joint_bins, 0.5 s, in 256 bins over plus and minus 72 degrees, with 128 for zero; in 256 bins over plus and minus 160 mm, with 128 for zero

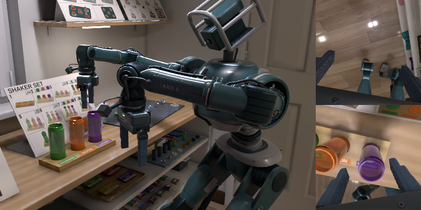R joints 107 58 -93 92 99 -100 69, 478 -330 192, 1 0 -100, -56 -83 -1, 70. L joints 107 41 -93 88 103 -98 47, 502 212 199, 0 0 -100, 0 -100 0, 110. Torso joints 273. Base. Camera 799 933 558, -44 -85 -28, -89 45 1

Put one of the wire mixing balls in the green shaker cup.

128 167 132 158 126 122 119 106 128 128 128 128 128 128 128 255 128 128 128 128
